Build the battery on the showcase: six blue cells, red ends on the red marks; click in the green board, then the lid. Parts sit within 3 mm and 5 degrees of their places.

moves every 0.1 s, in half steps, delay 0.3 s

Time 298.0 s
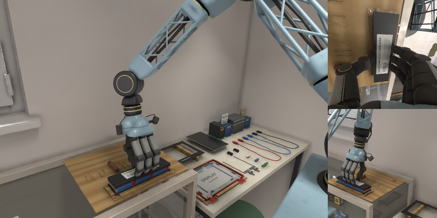C518 R481603413512598482562479424043t500465675i530532678m500532678r470532678e558456417

R502502493503500501500
R500502496505500502500
R500504496507500502500
R501504497505500502500
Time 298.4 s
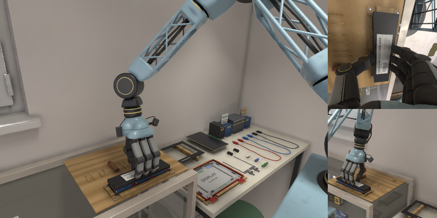C518 R481604412511598482562479424043t500465675i530532678m500532678r470532678e557457417

R499502498505500502500
R500500500503500501500
hold
R500502500
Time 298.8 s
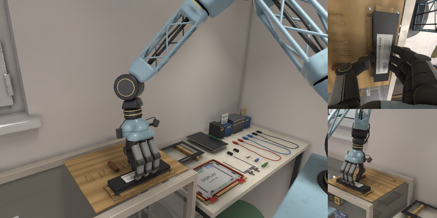C518 R481605412510598486562483423043t500465675i530532678m500532678r470531678e557455415

hold
hold
Rt500504500i500498500m500497500r500498500
R500502500t500501500i500501500m500500501r500499500
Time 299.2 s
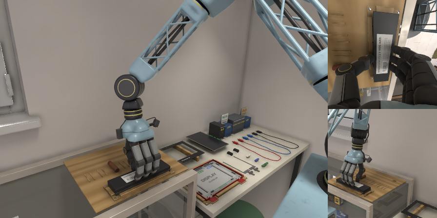C518 R481605412510599487562484423043t500465675i530532678m500532678r470531678e556455414

Rt500499500m500501500r500501500
Ri500501500
Rt500499500i500502500m500502500r500502500
Rt500498500m500502500r500502500
R500496500t500494500i500506500m500507500r500506500
R501488497t500490500i500509500m500513500r500509500
R504480494t500488500i500511500m500514500r500511500
R512476487503500501500t500492500m500509500r500509500
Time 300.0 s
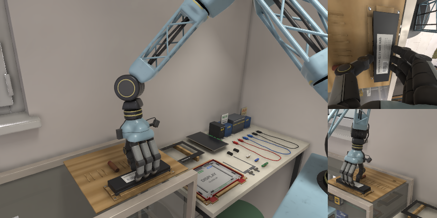C518 R481605412510599487562484423049t500462675i530535678m500534678r470535678e556455414

R526482473506500504500m500503500
R539490457507500506500
R542496454506500504500
R534500461506500504500i500501500
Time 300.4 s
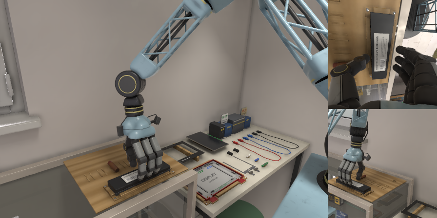C518 R484601409509599489562486423071t500452675i530545678m500547678r470546678e559450410

R519506477
R509512490
R502518499
R500520500
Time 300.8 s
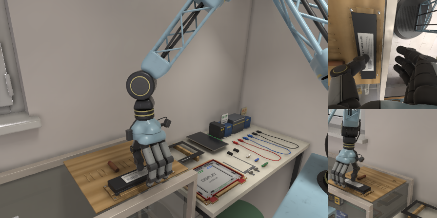C518 R490601401505600493562492422072t500452675i530546678m500547678r470546678e562444403

R499518498
R499518498t500499501
hold
Rt500498502
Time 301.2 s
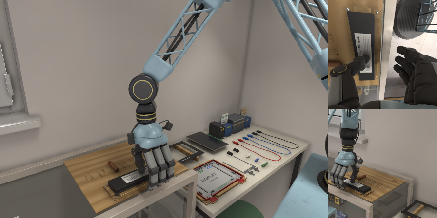C518 R491603401504600494562493422071t500452675i530546678m500547678r470546678e561445403

R501516497t500497502
Rt500496502
R501514497t500496502
R501506497
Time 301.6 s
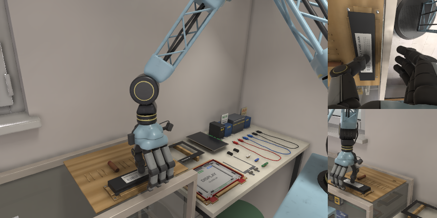C518 R490603401503600496562494422070t500453675i530546678m500547678r470546678e561444402

R501492497494498496500t500496502
R501466497497498499500t500496502
R505436496500500500500t500499500
R512410487503500503500t500502499
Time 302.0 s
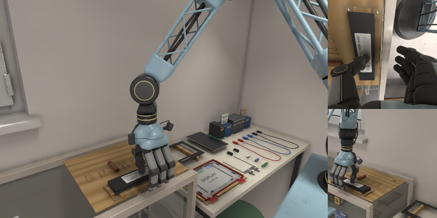C518 R491602400504600495563494422073t500451676i530546678m500547678r470546678e562444402

R516402481504500505500
R517406478506500504500
R518418480
R513442484503500501500
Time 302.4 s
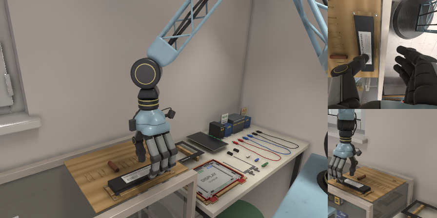C518 R492586398502600497563497422073t500451676i530546678m500547678r470546678e572435391

R507466491
R502486495
hold
R501500502
